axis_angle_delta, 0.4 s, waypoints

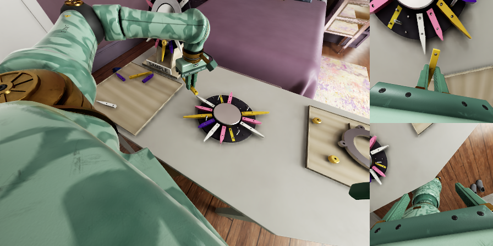R 383 -155 256, 0 0 -100, 0 -100 0, 110. L 501 357 76, -1 1 -100, -98 20 1, 13. Base. Head 48 57. Camera 192 52 455, 36 40 -84, 74 -67 0

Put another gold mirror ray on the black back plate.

right position: 0.0 0.0 0.0; rotation: 0.96 0.28 -0.04 0.1
left position: 8.2 -7.3 -0.6; rotation: -0.01 -0.02 -1.00 18.4; gripper: 0.0
base: 0.0 0.0 0.0
